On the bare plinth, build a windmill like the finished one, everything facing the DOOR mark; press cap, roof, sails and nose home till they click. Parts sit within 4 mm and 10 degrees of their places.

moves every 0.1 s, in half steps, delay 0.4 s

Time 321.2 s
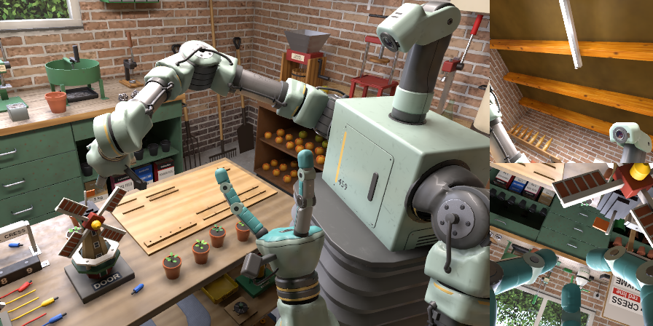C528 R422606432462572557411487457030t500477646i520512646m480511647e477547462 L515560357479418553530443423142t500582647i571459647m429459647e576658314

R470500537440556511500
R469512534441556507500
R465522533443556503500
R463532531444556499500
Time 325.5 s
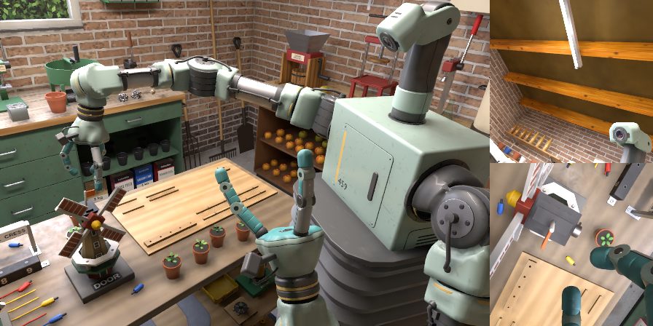C528 R403619446482598489434496575077t500414643i523514646m477513647e477563485 L515560357479418553530443423142t500582647i571459647m429459647e576658314

Rt500496498
Rt500495497
Rt500495497
hold
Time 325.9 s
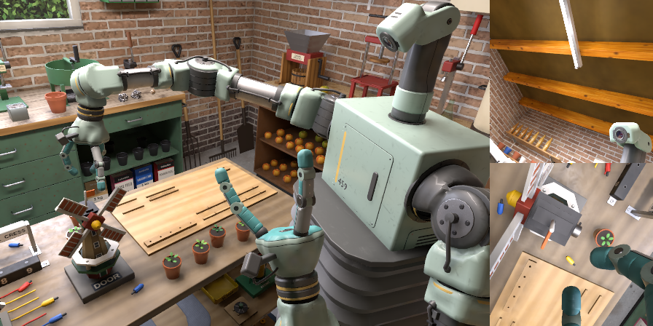C528 R403619446482598489434496575085t500402637i523514646m477513647e477563485 L515560357479418553530443423142t500582647i571459647m429459647e576658314

Rt500496498
Rt500496497
R502500499t500493494
R501514498498500499500t500493494
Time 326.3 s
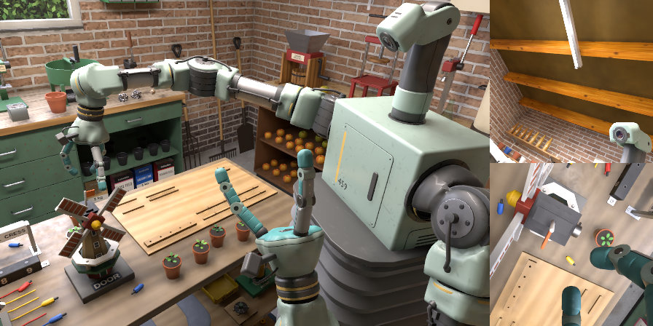C528 R403619446482598489434496575089t500396634i523514646m477513647e477563485 L515560357479418553530443423142t500582647i571459647m429459647e576658314

R497534495
R494558492
R491574489498500499500
R489582488t500501501
R488580490
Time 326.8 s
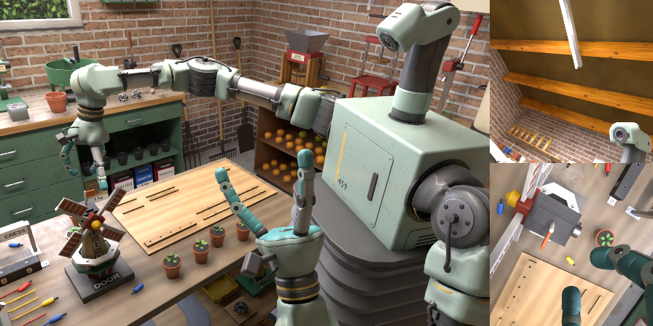C528 R403621446482598489433496575095t500387627i523514646m477513647e477564485 L515560357479418553530443423142t500582647i571459647m429459647e576658314

R490570491
R494556492
R498544493
R500536494
